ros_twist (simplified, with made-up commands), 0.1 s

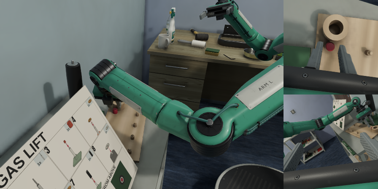R 519 -52 348, -17 98 -7, 94 14 -31, 110. L 648 475 52, 23 -43 -88, -88 -48 1, 30. Camera 99 1016 549, 53 -69 -50, -78 -62 4

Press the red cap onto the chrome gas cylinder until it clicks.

right_twist: {linear: {x: 0.000, y: 0.000, z: 0.000}, angular: {x: 0.00, y: 0.00, z: 0.00}}
right_gripper: {position: 0.110}
left_twist: {linear: {x: -0.002, y: -0.005, z: -0.004}, angular: {x: 0.00, y: 0.00, z: 0.00}}
left_gripper: {position: 0.030}
